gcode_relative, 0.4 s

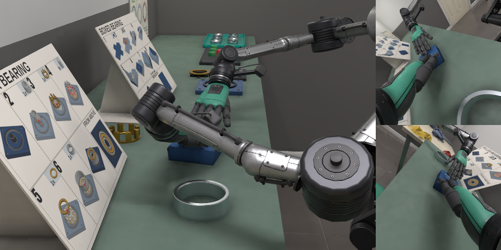R 499 -28 3, -1 16 -99, -2 99 16, 30, tips 56 104 74, 27 143 96, 5 154 101, -18 145 97, -40 123 85. L 490 221 11, 0 -12 -99, -6 99 -12, 30, tips 56 -104 75, 27 -143 97, 4 -154 102, -18 -145 97, -40 -122 85. Base. Camera 162 1061 426, 34 -88 -32, -93 -35 -1

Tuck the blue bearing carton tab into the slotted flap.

T1 G91 G1 X0.2 Y-2.5 Z-2.0 A0.0 B0.0 C0.0 S28.5
T1 M100 (middle) -0.2 0.8 -1.0
T2 G91 G1 X0.5 Y-1.1 Z-0.5 A-0.5 B0.2 C-0.2 S27.5
T2 M100 (middle) 0.3 0.9 -0.1
